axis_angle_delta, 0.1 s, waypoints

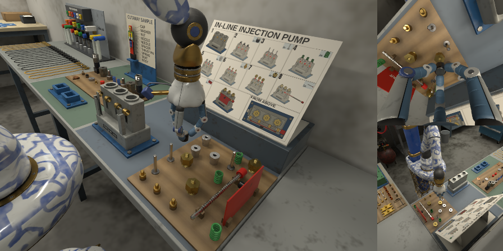R 446 -145 923, 1 -1 -100, 91 41 1, 19, tips 0 -17 146, 15 9 146, -15 8 146. Base. Camera 110 -453 1237, 63 56 -54, 69 -72 7

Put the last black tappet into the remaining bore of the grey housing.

position: -1.5 7.6 5.8; rotation: 0.40 0.43 -0.81 0.8; gripper: 0.4; thumb: 0.0 0.9 -0.4; index: -1.1 -0.8 -0.6; middle: 1.0 -0.5 -0.4
base: 0.0 0.0 0.0
